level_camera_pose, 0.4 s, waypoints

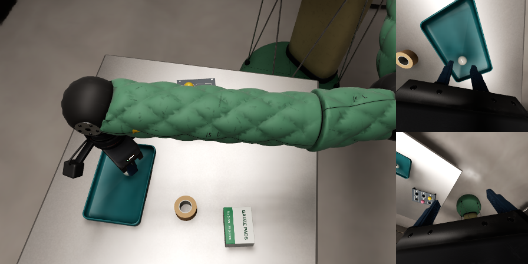R -253 367 631, 0 100 0, -57 0 82, 110. L -171 612 273, 0 100 0, -70 0 71, 40. Camera 672, -3 87 49, 100 3 0
R437592408500600500443500582110 L457653318500600500430500571040

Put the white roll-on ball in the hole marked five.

L457662318
